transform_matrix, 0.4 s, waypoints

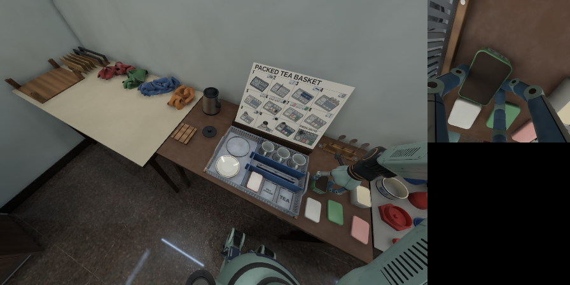R 447 -130 42, 0 0 -100, -4 -100 0, 38, tips 0 -58 148, 9 7 147, -9 7 147. Base. Head 28 58. Camera 34 243 698, 47 25 -85, 48 -88 0
matrix: 0.999 -0.043 0.003 0.447 -0.043 -0.999 0.000 -0.130 0.003 -0.001 -1.000 0.042; gripper: 0.038; thumb: 0.000 -0.058 0.148; index: 0.009 0.007 0.147; middle: -0.009 0.007 0.147
base: 0.000 0.000 0.000
head: 0.495 1.007

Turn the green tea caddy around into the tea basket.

matrix: 0.999 -0.035 0.003 0.446 -0.035 -0.999 0.000 -0.129 0.003 0.000 -1.000 0.052; gripper: 0.023; thumb: 0.000 -0.048 0.149; index: 0.007 0.000 0.145; middle: -0.006 0.000 0.145
